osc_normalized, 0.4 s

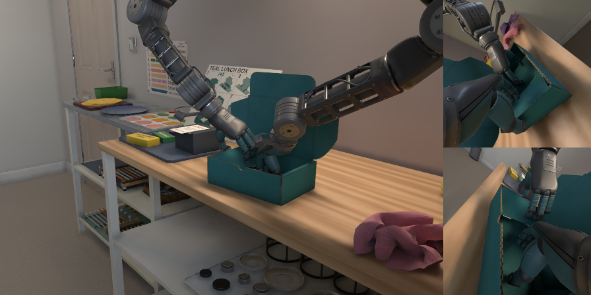R -24 -34 877, 12 -4 -99, 39 92 1, 68, tips 10 6 124, 20 90 125, 4 89 125, -12 90 122. L -15 104 923, 40 11 -91, -20 98 3, 50, tips 15 -15 125, 21 -80 125, 4 -79 125, -12 -80 122. Base. Camera -777 -700 1250, 64 72 -27, 75 -66 0

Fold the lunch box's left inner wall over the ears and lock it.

[0.000, 0.000, 0.000, 0.000, 0.000, 0.000, -0.41, 0.000, 0.000, 0.000, 0.000, 0.000, 0.000, 0.000, 0.000, 0.000, 0.000, 0.000, 0.000, -0.002, -0.003, -0.019, 0.107, 0.031, -0.037, -0.03, 0.000, 0.000, 0.000, 0.000, 0.000, 0.000, 0.000, 0.000, 0.000, 0.000, 0.000, 0.000, 0.000, 0.000, 0.000]
